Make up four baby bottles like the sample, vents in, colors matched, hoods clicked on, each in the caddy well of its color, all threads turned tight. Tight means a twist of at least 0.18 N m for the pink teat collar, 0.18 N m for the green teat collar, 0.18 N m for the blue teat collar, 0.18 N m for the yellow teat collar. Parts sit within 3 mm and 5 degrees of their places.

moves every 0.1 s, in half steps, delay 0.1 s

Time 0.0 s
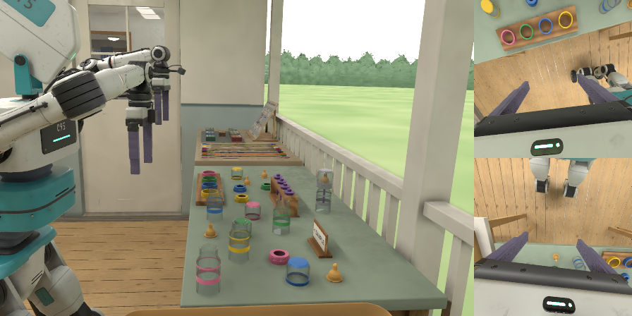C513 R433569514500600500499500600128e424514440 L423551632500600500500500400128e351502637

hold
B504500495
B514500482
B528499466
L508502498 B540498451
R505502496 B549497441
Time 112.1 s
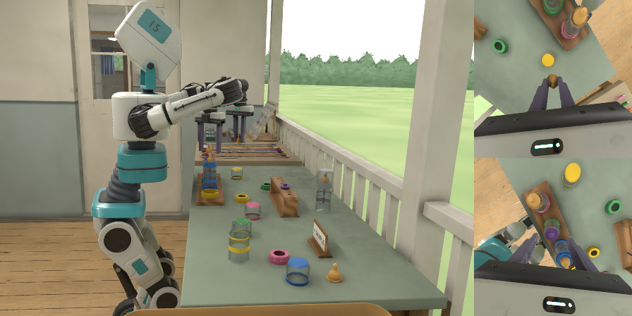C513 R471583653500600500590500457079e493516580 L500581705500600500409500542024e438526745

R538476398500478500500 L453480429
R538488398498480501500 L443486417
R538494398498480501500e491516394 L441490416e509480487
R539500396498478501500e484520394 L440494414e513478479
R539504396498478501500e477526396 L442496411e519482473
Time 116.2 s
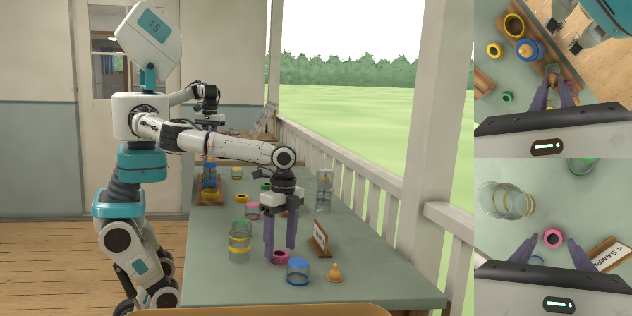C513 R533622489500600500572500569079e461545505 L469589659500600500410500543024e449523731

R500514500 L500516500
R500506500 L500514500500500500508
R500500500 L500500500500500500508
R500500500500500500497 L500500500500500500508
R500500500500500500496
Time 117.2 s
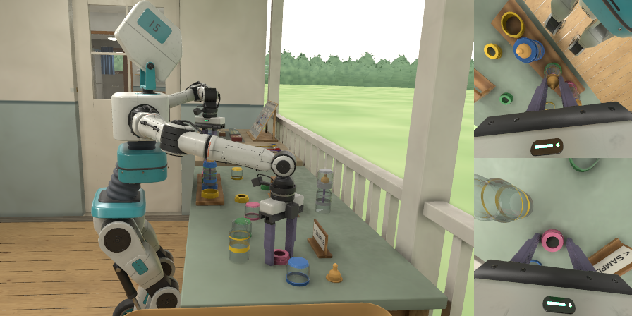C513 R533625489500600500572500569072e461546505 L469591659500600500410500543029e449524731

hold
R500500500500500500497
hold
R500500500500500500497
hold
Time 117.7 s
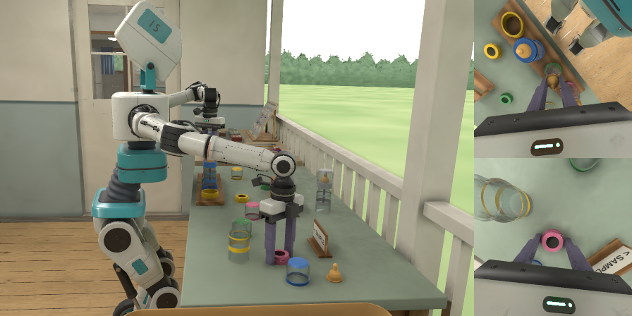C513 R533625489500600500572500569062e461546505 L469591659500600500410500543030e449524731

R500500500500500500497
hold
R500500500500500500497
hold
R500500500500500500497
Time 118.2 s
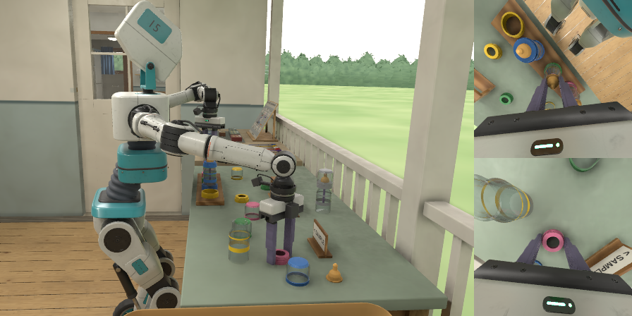C513 R533625489500600500572500569058e461546505 L469591659500600500410500543030e449524731

hold
hold
R500500500500500500496
R500500500500500500508
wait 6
R500500500500500500490 L500500500500500500512
hold
hold
hold
hold
hold
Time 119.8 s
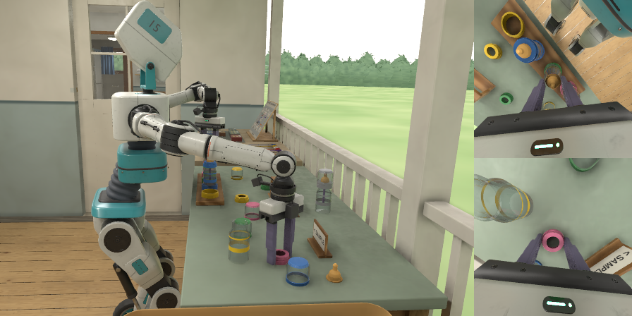C513 R533625489500600500572500569057e461546505 L469591659500600500410500543042e449524731

R499486504500498500500 L500486500
R497466509500496500500 L500464500e493476498
R490448528500488500500 L502442508
R480438558500476500500 L508428520
R473440582500470500500 L518438545
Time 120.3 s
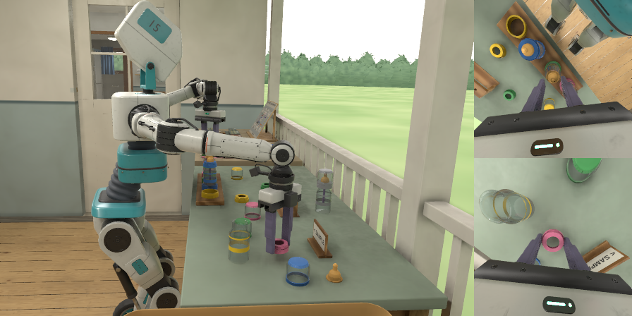C513 R532617493500600500567500574057e458544504 L470582660500600500410500543042e448520731

R469446591501468502500 L529466573
R468454593501466502500 L538488591
R467458596502466501500 L541498598e460516548
R465462598503468503500 L540500597e462514541
R465464598503468503500 L539500595e465514536
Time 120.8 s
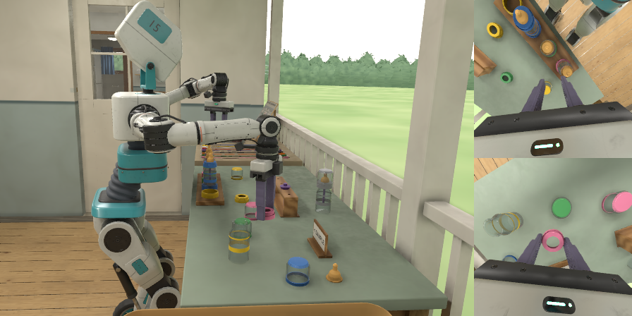C513 R522602521501600499539500592057e450543500 L480575684500600499410500543042e437521744

R466466600501468502500 L540502597
R466468600501466502500 L540502597
R466470602502466501500 L539504595
R466472602502468501500 L539508595
R466472602501468502500 L540510597
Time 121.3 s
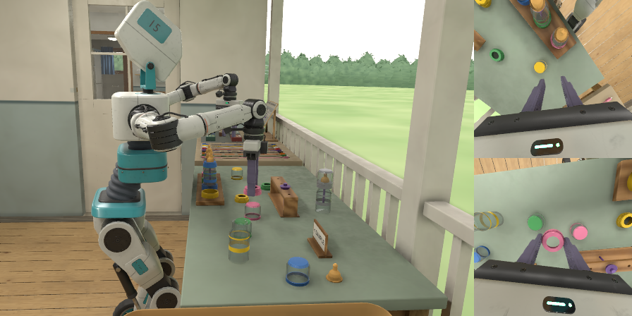C513 R513593548501600499509501600057e455542502 L491576710499600499410500543042e430526751

R464474603501466504500e546480526 L540510597e492504507
R464476603503466503500 L537514587
R466476600502468501500 L530520572
R464476601501468502500 L521518548
R464476603501468502500 L511508522
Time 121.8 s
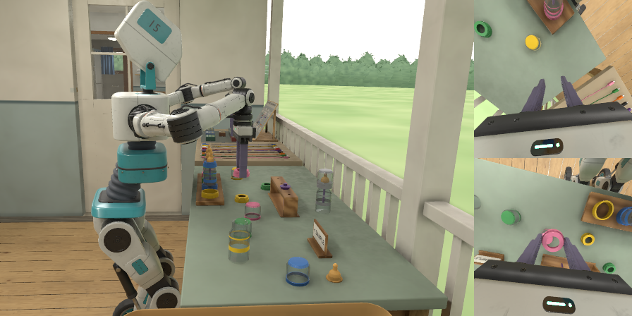C513 R503586576500600499477501597057e469536511 L499580732499600499410500543042e429529752

R466478602502468501500 L503502503
R466480600502468499500e555468563
R464480601502468499500
R464480601502466501500
R466480602502466501500
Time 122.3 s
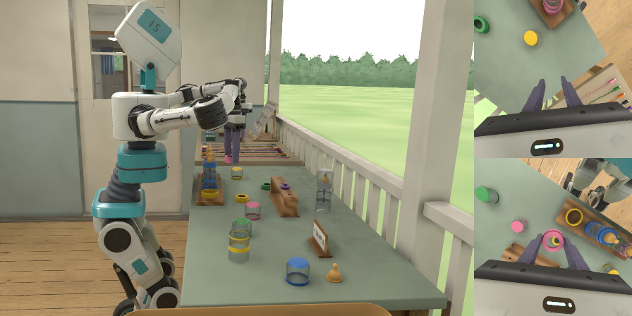C513 R493581603500600499448501586057e485529531 L499580732500600500410500543042e429529752

R466482602501468502500
R464482603500468500500e536474598
R464482603502468499500e526472599
R466484600502468499500e518478601
R466484602502468499500e512482601
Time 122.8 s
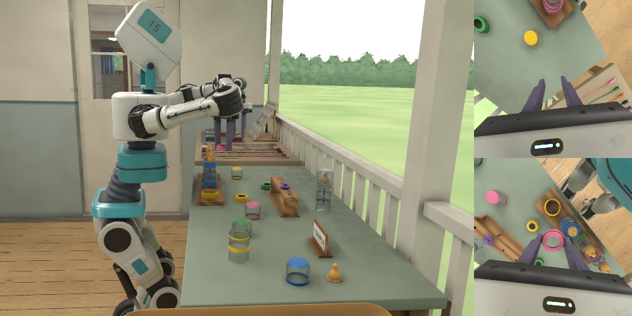C513 R484576631500600499425501566057e494522559 L499580732500600500410500543042e429529752

R464484603502468499500e504484603
R464486603502468499500e496486604
R466488602502468499500e489490602
R466488602502468501500e480490600
R464490603502468501500
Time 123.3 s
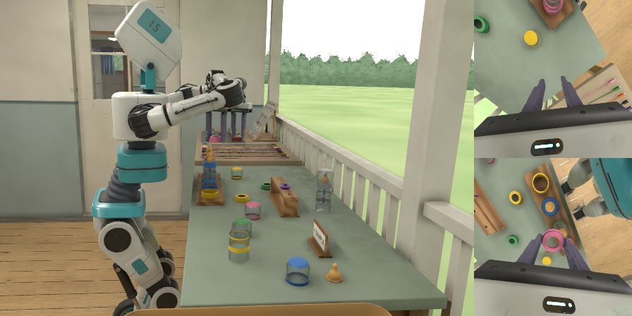C513 R475572657500600499409500543057e494519583 L499580732500600500410500543042e429529752

R464490603502466499500
R468494595501470498500
R473500582502474499500
R483512555504482499500
R495526525504492499500
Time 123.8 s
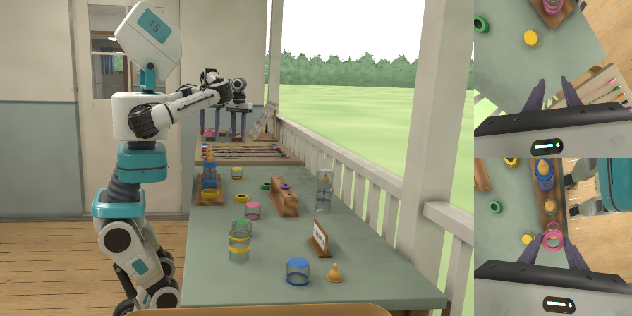C513 R466572683500600499401500515057e483518611 L499580732500600500410500543042e429529752

R501530504
R502524499
R502516499
hold
hold
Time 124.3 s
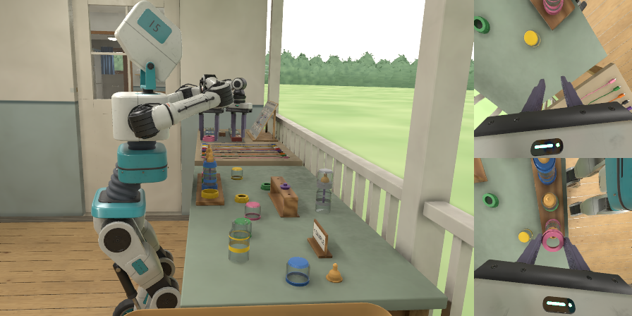C513 R466577684500600500401500514057e484521611 L499580732500600500410500543042e429529752

hold
R502526499
R501554498
R501564498
R500558500
R500546500
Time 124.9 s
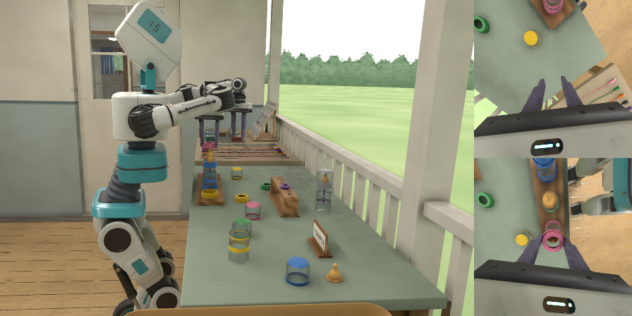C513 R466588683500600500401500514057e486527611 L499580732500600500410500543042e429529752

R500530500
R500518500
R500514500498508501500
R500508500498546501500
R500504500500586500500
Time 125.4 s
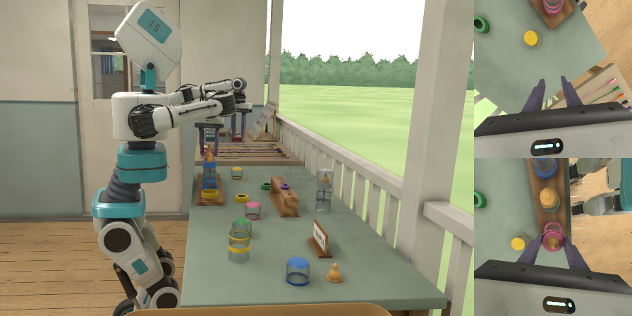C513 R466594683500600500402500521057e486529611 L499580732500600500410500543042e429529752

R500504500500606500500
R502504499500610500500e496484501
R500504500500612500500
R500504500500612500500
R502504499500610500500
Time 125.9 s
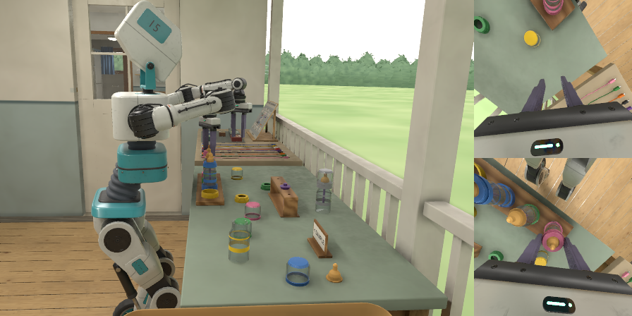C513 R466594683500600500455500589057e486526611 L499580732500600500410500543042e429529752

R502504499500610500500
R500504500500612500500e494480500
R500504500500612500500
R500504500500610500500
R500504500500610500500
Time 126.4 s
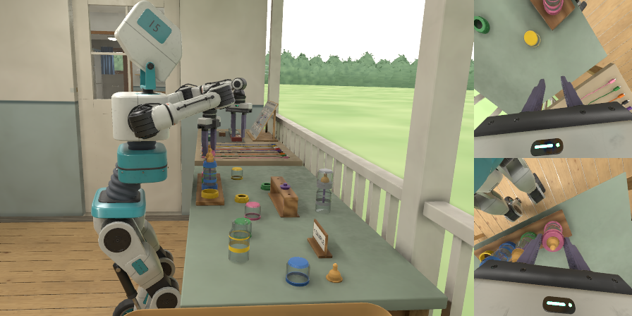C513 R466594683500600500562500578057e484521610 L499580732500600500410500543042e429529752

R500504500500610500500
R500504500500610500500
R500504500500612500500e488474502
R500504500500612500500
R500504500500610500500
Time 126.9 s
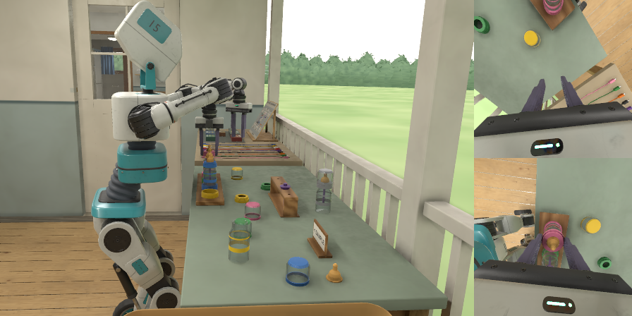C513 R466595683500600500599500486057e482514611 L499580732500600500410500543042e429529752

R500504500500610500500
R500504500500612500500
R500504500500612500500
R500504500500610500500e477470507
R500504500500610500500
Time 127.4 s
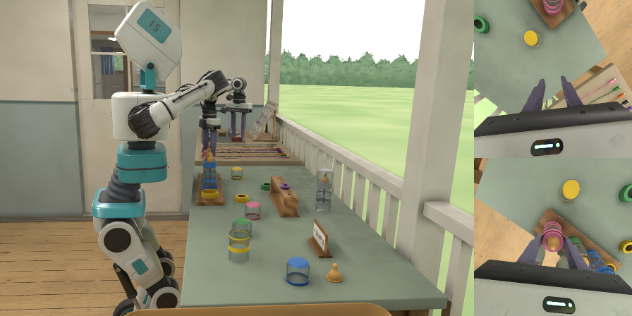C513 R466595683500600500538500408057e477508611 L499580732500600500410500543042e429529752

R500504500500610500500e489488504
R500504500500610500500e497498503
R500504500500612500500e499500502
R500504500500604500500e499500502
R500504500500564500500
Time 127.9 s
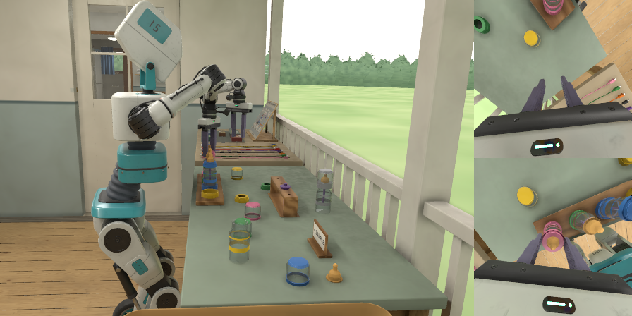C513 R466595683500600500440500420057e475506612 L499580732500600500410500543042e429529752

R500504500500524500500
hold
hold
R500504500500500500513
hold
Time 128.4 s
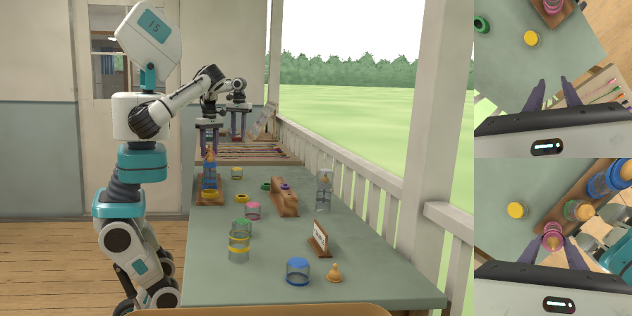C513 R466595683500600500426500433057e475505612 L499580732500600500410500543042e429529752

hold
hold
R500496500
R500480500
R500460500
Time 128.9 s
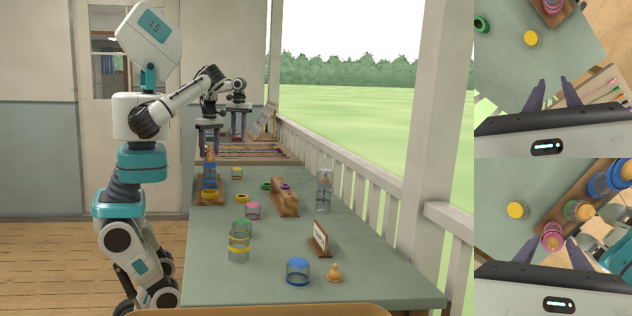C513 R466594683500600500426500433070e475505612 L499580732500600500410500543042e429529752

R501440502
R500428500
R500432500
R500446500
R500470500
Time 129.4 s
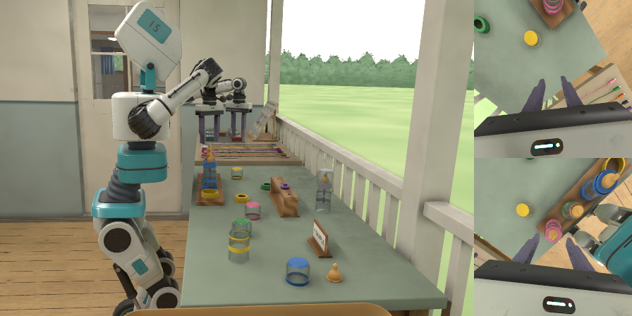C513 R466577683500600500426500433070e472499609 L499580732500600500410500543042e429529752

hold
R500500500
hold
hold
Re517520501
Re530536501
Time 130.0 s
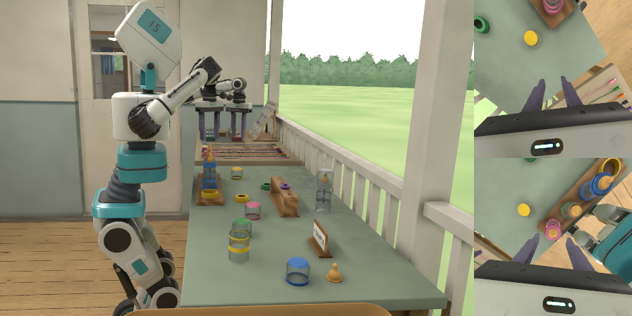C513 R466576683500600500426500433070e473500609 L499580732500600500410500543042e429529752

Re530540503
Re526540504
hold
hold
hold
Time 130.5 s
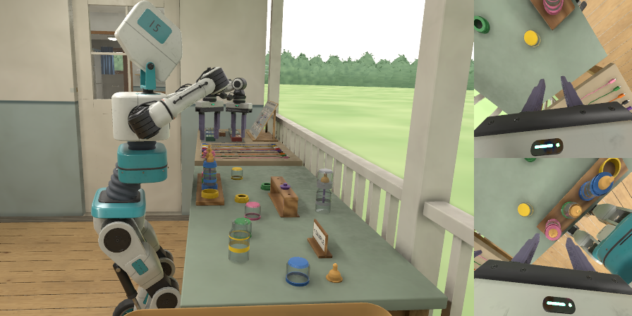C513 R466576683500600500426500433070e479507609 L499580732500600500410500543042e429529752

hold
B497500506
B492500519
R496500501 L496500501 B486500533
B480499546
L497500503 B475499556
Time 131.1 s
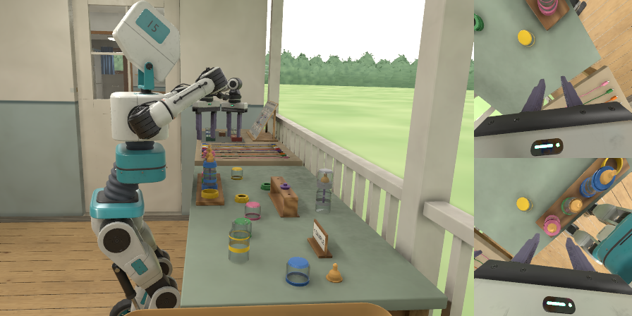C513 R458576687500600500431500428070e474507615 L488580738500600500407500537042e412529753

B471498564
R498500501 L498498501500498500500 B469498570
R498500501500498500500 B469498573
B469498572
R500500500500500500500 L500500500 B471498568
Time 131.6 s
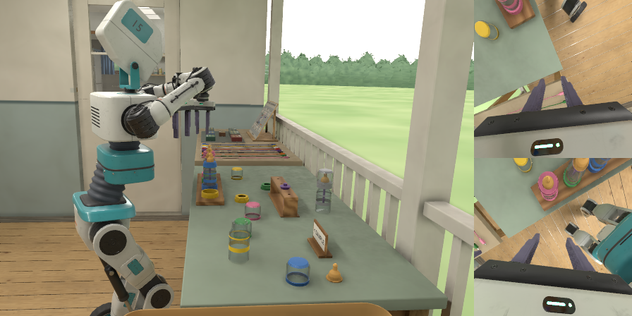C513 R425576696500600500453500412070e459507631 L441580753500600500401500511042e363529747

B473498561
B477499552
R504500501 B482499542
L504502499 B488499529
B494500515
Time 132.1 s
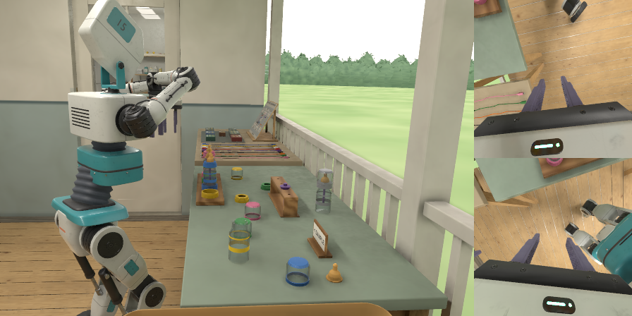C513 R399576696500600500471500404070e446507639 L402580755500600500400500491042e330529736

R504500499 L506500500500502500500
hold
hold
hold
R500500500500494500508
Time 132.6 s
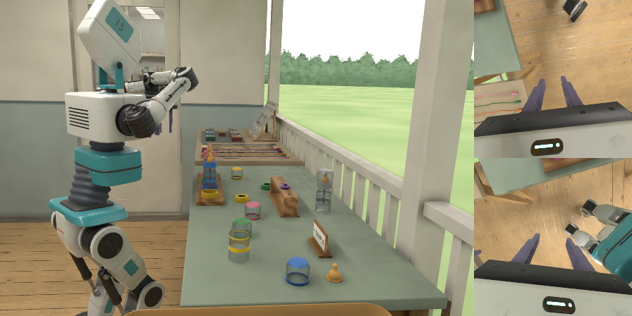C513 R397576696500600500472500404070e446507639 L400580755500600500400500490042e330529735

R500500500500458500500
R500500500500422500500
R500500500500406500500
R500500500500402500500
R500500500500402500500
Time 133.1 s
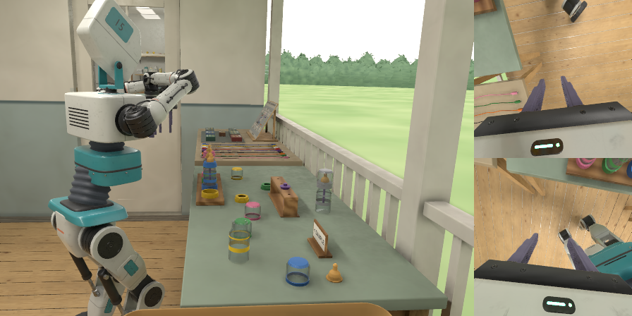C513 R397576696500600500530500405078e448512640 L400580755500600500400500490042e329529735

R500500500502402499500
R500500500500402500500
R500500500500402500500
R500502500500402500500
R500502500500402500500 L503500497500500500536
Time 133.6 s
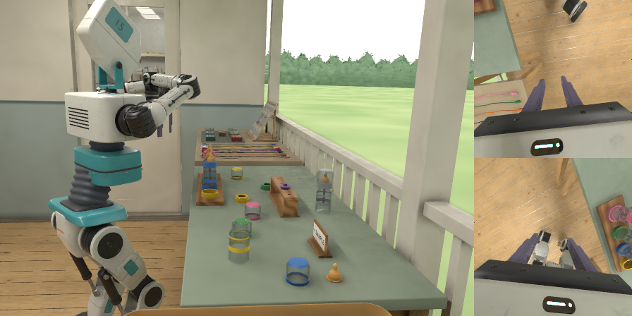C513 R397576696500600500594500467078e449517642 L400580755500600500401500490042e329529735

R500500500500402500500 L514502483494494500500
R500500500500402500500 L526504467487488500500
R500500500500402500500 L539510448480484498500
R500500500500402500500 L550514437477480494500
R500500500500402500500 L555516433475476493500
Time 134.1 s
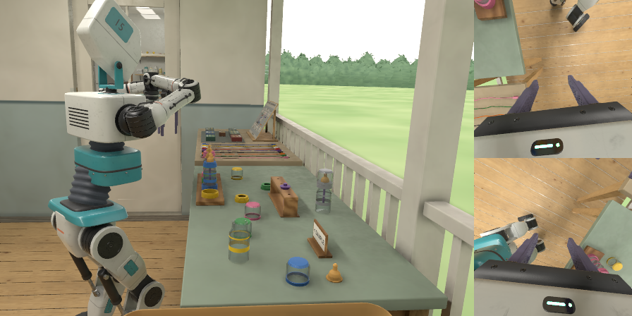C513 R397576696500600500583500556078e450521643 L407582746502599489402500480078e335531735

R504498499500406500500e503494497 L555514433475476493500e520514498
R520490496500434500500 L555516433474476491500e519514500
R544482493500464500500 L555518433476476491500e511520501
R571482487500472500500 L557520432476478489500e507528502
R593484484500468500500 L557518434475478487500e501528502
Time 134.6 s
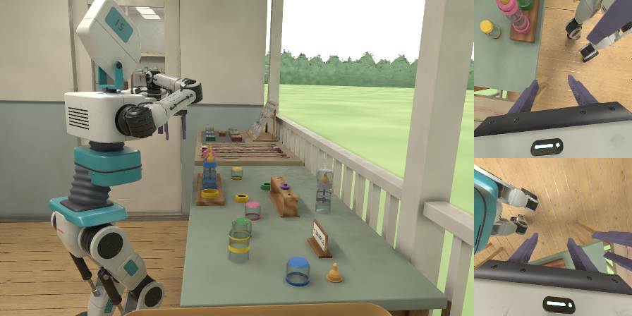C513 R404573695500600500533500594078e456520639 L422586728514594469409500459078e340536735

R601488482500466500500e563500454 L555518435477476486500
R601492482500466500500e557486447 L556520437479476486500
R601494482500464500500e551486447 L557520439479476486500
R603496481499464498500 L557522439478476484500
R603498481498464499500 L557522439480478481500
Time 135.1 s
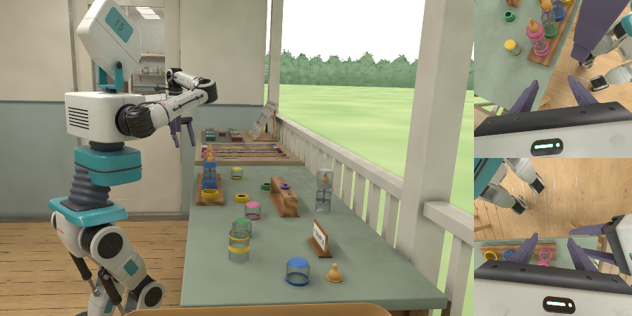C513 R429571690500600501504499600078e469519628 L436591712532584456419500441078e340543736

R603500481498464499500e536496453 L555524441480478481500
R602502484499464498500e532492453 L554526444482476481500
R600504484502466499500 L555530446483476480500
R587512484500470500500 L552538451483476480500
R569520487499474498500 L551544453483478480500
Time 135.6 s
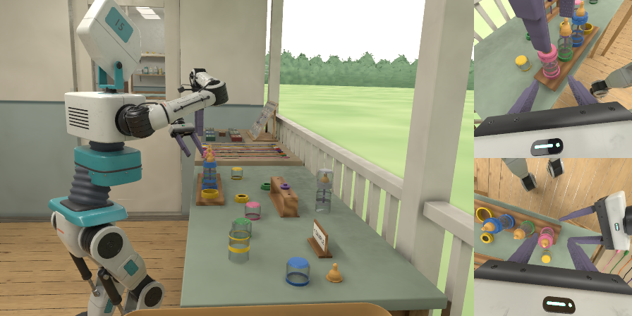C513 R459571685499600501468499595078e481521613 L453599694557566452436500423078e339556735

R538528495499484498500 L555546454489484485500e526532490
R510532499 L558544457495492491500e548524485
R502530499 L550532466
R500520500 L535522477
R498510501 L517512488
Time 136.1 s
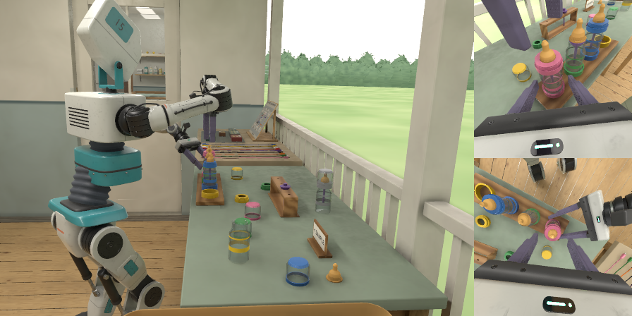C513 R466579683500600500459500591078e484525611 L467610683568557454444499417078e349563731

hold
hold
hold
R499526498
R499552498
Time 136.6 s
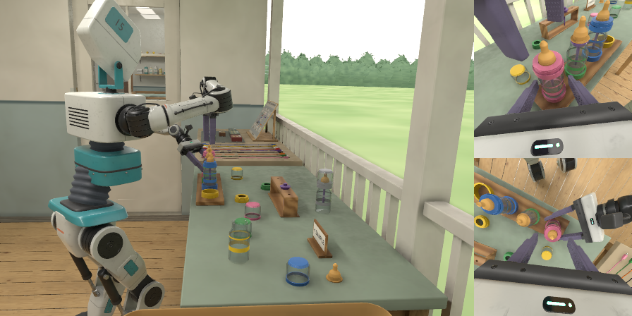C513 R466581683500600500459500591078e484527611 L468611682568557454444500417078e350563731

R502562499
R500556500
R500542500
R500526500
R500512500
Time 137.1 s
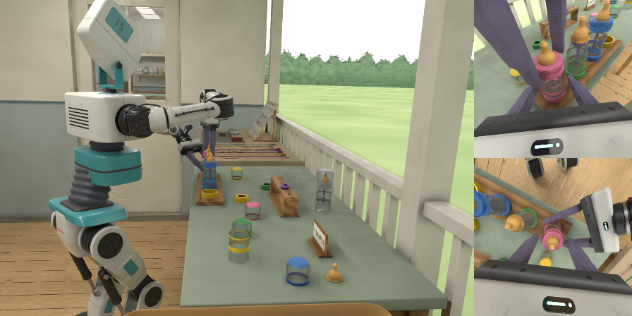C513 R466594683500600500459500591078e486533611 L468611682568557454444500417078e350563731

hold
R500500500
R500500500500500500460 L500500500500500500460
R500500500500500500460 L500500500500500500460
R500500500500500500460 L500500500500500500460
hold
R500500500500500500460 L500500500500500500460
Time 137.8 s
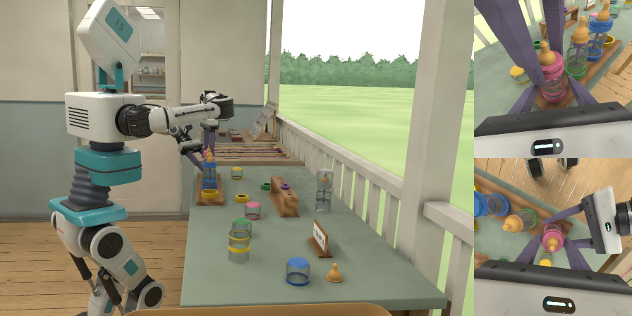C513 R466595683500600500459500591057e486533611 L468611682568557454444500417055e350563731

R500500500500500500490 L500500500500500500460
R500500500500508500490 L499500498500500500490
R500500500500544500490 L499500498500500500490
R500500500500582500500 L499500498500500500490
R500500500500600500500e498488501
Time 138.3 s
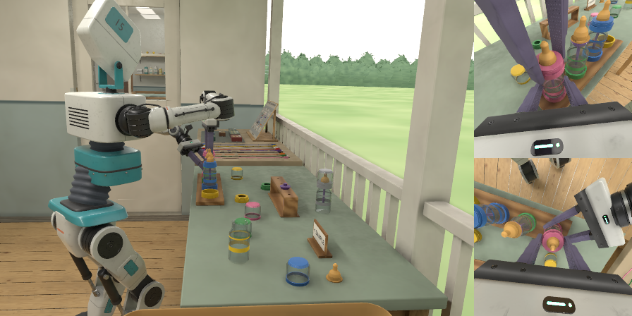C513 R466595683500600500490500600056e486533611 L468611682568557454444500417054e350563731

R500500500500604500500
R500500500500604500500
R500500500500604500500
R500500500500602500500
R500500500500602500500
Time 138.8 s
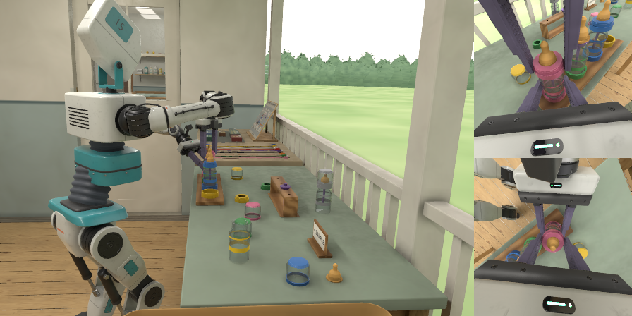C513 R466595683500600500577500563056e485531611 L468611682568557454444500417054e350563731

R500500500500604500500e498488499
R500500500500604500500
R500500500500604500500
R500500500500604500500
R500500500501604502500
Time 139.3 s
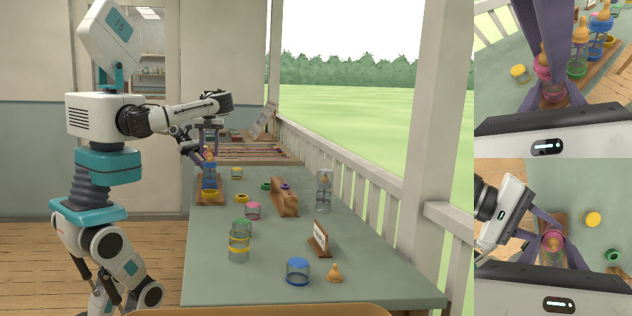C513 R466595683501600500596499471056e485528611 L468611682568557454444500417054e350563731

R500500500501602502500
R500500500500602500500e497484497
R498500501500604500500
R498500501500604500500
R498500501502604499500
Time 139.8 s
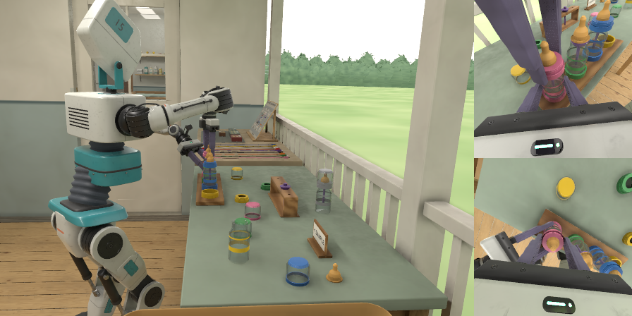C513 R466595683500600499529499404056e484525611 L468611682568557454444500417054e350563731

R498500501502602499500
R500500500502602499500 L502500499
R501500502500604500500
R501500502500596500514
R499500502502560499500
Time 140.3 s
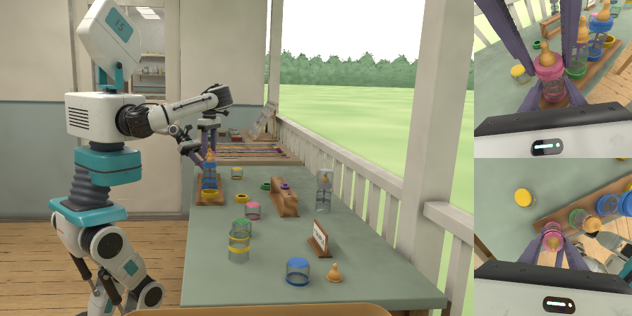C513 R466595683500600499438499421056e483522611 L468611682568557454444500417054e350563731

hold
hold
R502500499500500500500
R501500498
R501500498500492500500
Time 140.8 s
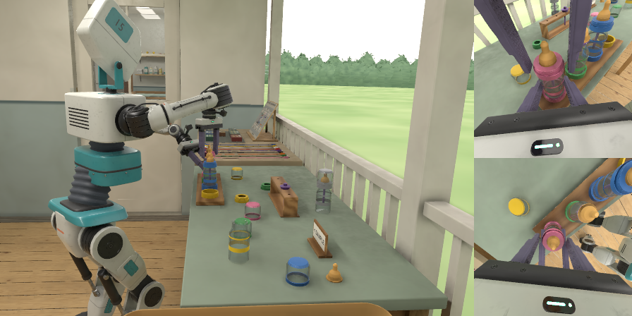C513 R466595683500600500431500428070e483522610 L468611682568557454444500417054e350563731

R500500500500456500500e500498500
R500500500500418500500
R500500500500400500500
R500502500500396500500
R500500500500396500500
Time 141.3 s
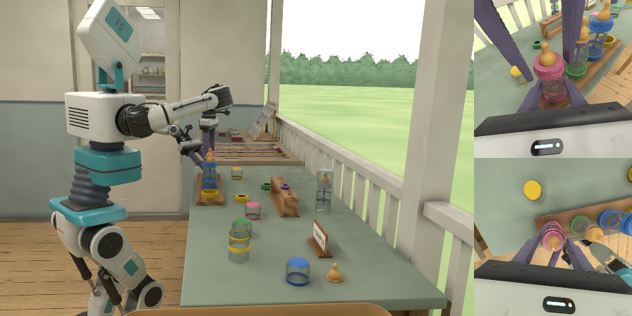C513 R466595683500600500496500400070e484524610 L468611682568557454444500417054e350563731

R500500500500398500500
R500500500500398500500
R500500500500396500500
R502500499500396500500
R500500500500398500500
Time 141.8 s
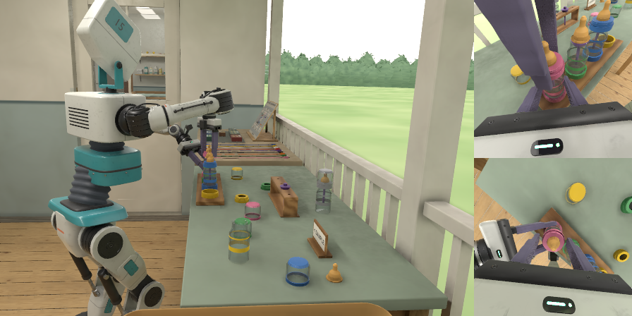C513 R466595683500600500581500441070e485528611 L468611682568557454444500417054e350563731

R500500500500398500500e501504498
R500500500500396500500
R500500500500396500500
R500500500500396500500
R500500500500396500500
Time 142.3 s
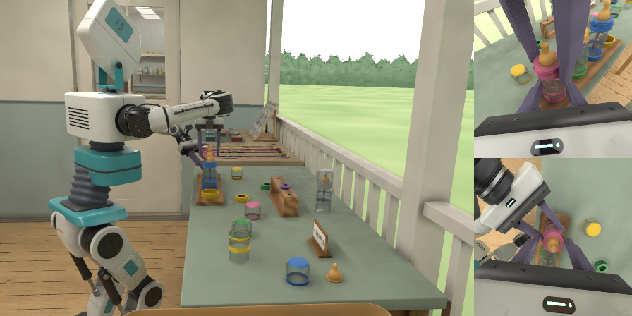C513 R466595683500600500597500525070e485529611 L468611682568557454444500417054e350563731

R500500500500398500500
R502502499500398500500
R500500500500396500500
R500500500500396500500e500500500
R500500500498398501500
